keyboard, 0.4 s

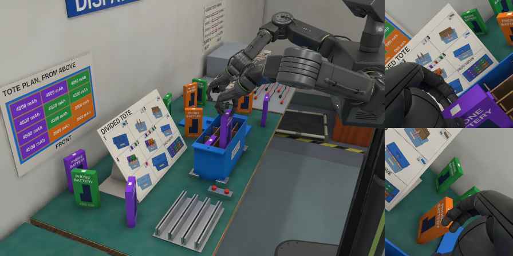R 113 616 1430, 0 100 0, -92 0 40, 36, tips 12 15 105, 20 63 105, 5 63 105, -8 34 56, -17 33 50. L 134 559 1174, 0 100 3, 92 1 -40, 17, tips 13 -24 104, 20 -53 105, 6 -53 105, -8 -34 48, -17 -32 45. Base. Camera 839, 1 47 88, 100 -2 0

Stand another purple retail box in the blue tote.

L> f31 x15
